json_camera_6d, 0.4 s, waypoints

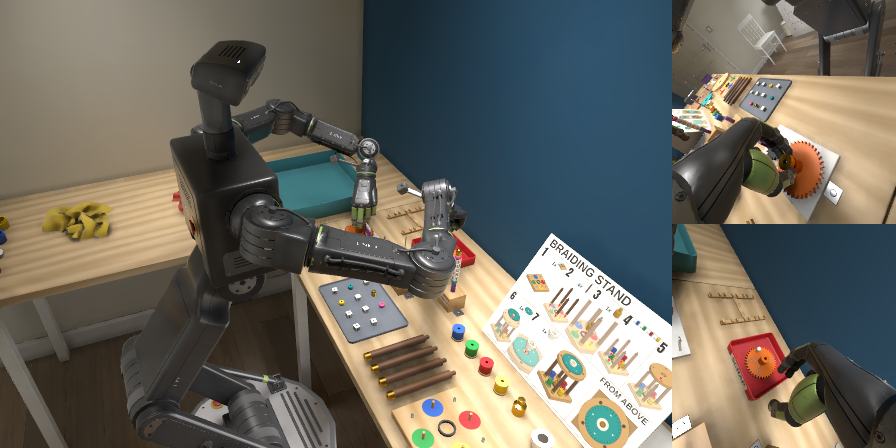R 290 33 1444, 1 82 57, 56 -48 68, 40, tips 15 19 124, 23 74 126, 6 75 125, -10 40 66, -22 39 60. L 71 -9 1635, 0 83 56, 13 -56 82, 18, tips 15 -31 124, 23 -63 125, 7 -64 125, -10 -40 63, -21 -39 58. Base. Camera 983, -1 -82 -57
{"right": {"position": [0.290, 0.033, 1.444], "rotation": [-0.831, -0.309, 0.462, 0.556, -0.475, 0.682], "gripper": 0.040, "thumb": [0.015, 0.019, 0.124], "index": [0.023, 0.074, 0.126], "middle": [0.006, 0.075, 0.125], "ring": [-0.010, 0.040, 0.066], "little": [-0.022, 0.039, 0.060]}, "left": {"position": [0.071, -0.009, 1.635], "rotation": [-0.991, -0.072, 0.113, 0.134, -0.559, 0.818], "gripper": 0.018, "thumb": [0.015, -0.031, 0.124], "index": [0.023, -0.063, 0.125], "middle": [0.007, -0.064, 0.125], "ring": [-0.010, -0.040, 0.063], "little": [-0.021, -0.039, 0.058]}, "base": [0.000, 0.000, 0.000]}

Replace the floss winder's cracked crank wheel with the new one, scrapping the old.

{"right": {"position": [0.290, 0.034, 1.443], "rotation": [-0.831, -0.310, 0.462, 0.556, -0.476, 0.681], "gripper": 0.041, "thumb": [0.015, 0.019, 0.124], "index": [0.023, 0.074, 0.126], "middle": [0.006, 0.075, 0.125], "ring": [-0.010, 0.040, 0.066], "little": [-0.022, 0.039, 0.060]}, "left": {"position": [0.071, -0.009, 1.635], "rotation": [-0.656, -0.422, 0.625, 0.754, -0.375, 0.539], "gripper": 0.002, "thumb": [0.016, -0.043, 0.121], "index": [0.023, -0.057, 0.124], "middle": [0.006, -0.057, 0.123], "ring": [-0.010, -0.040, 0.058], "little": [-0.020, -0.040, 0.055]}, "base": [0.000, 0.000, 0.000]}
